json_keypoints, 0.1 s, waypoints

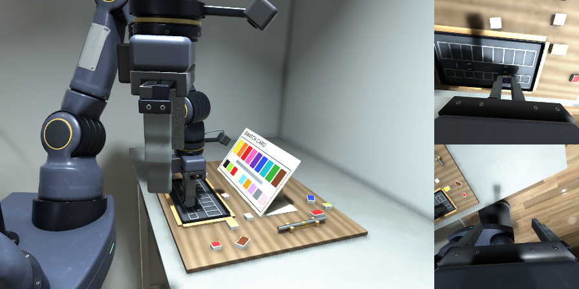R 340 -201 287, 0 0 -100, 0 -100 0, 110. L 334 168 41, -1 0 -100, 34 -94 0, 18. Base. Camera 385 -518 406, 2 95 -31, 100 -1 4
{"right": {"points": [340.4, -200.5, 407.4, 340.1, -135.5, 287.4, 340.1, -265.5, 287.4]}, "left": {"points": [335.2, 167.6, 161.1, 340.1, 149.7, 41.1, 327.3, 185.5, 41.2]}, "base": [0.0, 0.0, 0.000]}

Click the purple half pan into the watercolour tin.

{"right": {"points": [340.0, -200.0, 407.5, 339.9, -135.0, 287.5, 339.9, -265.0, 287.6]}, "left": {"points": [333.7, 166.9, 151.2, 337.1, 158.0, 31.1, 330.3, 177.2, 31.2]}, "base": [-0.1, 0.0, 0.000]}
